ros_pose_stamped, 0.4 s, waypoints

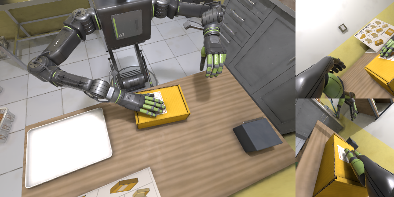R 547 -71 856, 21 28 -94, 43 83 34, 30, tips 56 104 75, 27 143 97, 4 155 100, -18 145 97, -40 124 85. L 535 215 999, 52 -21 -83, -76 32 -56, 73, tips 15 -3 124, 21 -90 125, 4 -91 125, -13 -91 122, -27 -89 109. Base. Camera 791 -144 1447, -43 17 -89, 35 94 1
right_pose: {position: {x: 0.5471, y: -0.0711, z: 0.8558}, orientation: {x: 0.237, y: 0.955, z: 0.163, w: 0.069}}
right_gripper: {position: 0.0303}
right_thumb: {thumb_x: 0.0556, thumb_y: 0.1038, thumb_z: 0.0747}
right_index: {index_x: 0.0266, index_y: 0.1435, index_z: 0.0967}
right_middle: {middle_x: 0.0040, middle_y: 0.1548, middle_z: 0.1002}
right_ring: {ring_x: -0.0179, ring_y: 0.1450, ring_z: 0.0966}
right_little: {little_x: -0.0403, little_y: 0.1236, little_z: 0.0846}
left_pose: {position: {x: 0.5355, y: 0.2149, z: 0.9993}, orientation: {x: -0.529, y: 0.797, z: -0.241, w: 0.163}}
left_gripper: {position: 0.0726}
left_thumb: {thumb_x: 0.0152, thumb_y: -0.0029, thumb_z: 0.1245}
left_index: {index_x: 0.0207, index_y: -0.0904, index_z: 0.1251}
left_middle: {middle_x: 0.0040, middle_y: -0.0906, middle_z: 0.1252}
left_ring: {ring_x: -0.0127, ring_y: -0.0909, ring_z: 0.1217}
left_little: {little_x: -0.0266, little_y: -0.0893, little_z: 0.1090}
base: {forward: 0.0000, left: 0.0000, turn_left: 0.000}

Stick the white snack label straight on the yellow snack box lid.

right_pose: {position: {x: 0.5276, y: -0.0677, z: 0.8708}, orientation: {x: 0.230, y: 0.955, z: 0.170, w: 0.082}}
right_gripper: {position: 0.0292}
right_thumb: {thumb_x: 0.0549, thumb_y: 0.1045, thumb_z: 0.0740}
right_index: {index_x: 0.0270, index_y: 0.1431, index_z: 0.0969}
right_middle: {middle_x: 0.0040, middle_y: 0.1528, middle_z: 0.1022}
right_ring: {ring_x: -0.0178, ring_y: 0.1453, ring_z: 0.0973}
right_little: {little_x: -0.0406, little_y: 0.1248, little_z: 0.0837}
left_pose: {position: {x: 0.5349, y: 0.2143, z: 0.9991}, orientation: {x: -0.529, y: 0.797, z: -0.242, w: 0.163}}
left_thumb: {thumb_x: 0.0153, thumb_y: -0.0031, thumb_z: 0.1239}
left_index: {index_x: 0.0206, index_y: -0.0906, index_z: 0.1251}
left_middle: {middle_x: 0.0040, middle_y: -0.0912, middle_z: 0.1252}
left_ring: {ring_x: -0.0127, ring_y: -0.0910, ring_z: 0.1217}
left_little: {little_x: -0.0274, little_y: -0.0928, little_z: 0.1076}
base: {forward: 0.0000, left: 0.0002, turn_left: 0.000}
